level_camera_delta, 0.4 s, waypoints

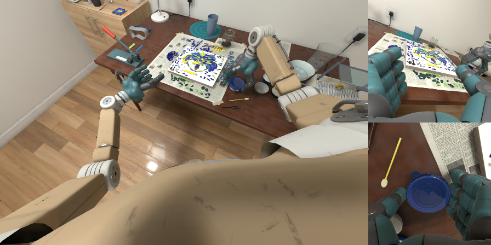R 325 569 561, 0 100 0, -61 0 79, 88, tips 0 -61 180, 43 52 184, 14 52 184, -14 52 184, -43 52 184. L -174 496 535, 67 0 74, 68 -41 -61, 111, tips 0 70 180, 43 -66 183, 14 -66 183, -14 -66 183, -43 -66 183. Camera 612, 0 90 44, 100 0 0

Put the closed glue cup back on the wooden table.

R500500500500500500502t500499500i500501500m500501500r500501500l500501500 L499500500500500500501t500499500i500500500m500500500r500500500l500500500
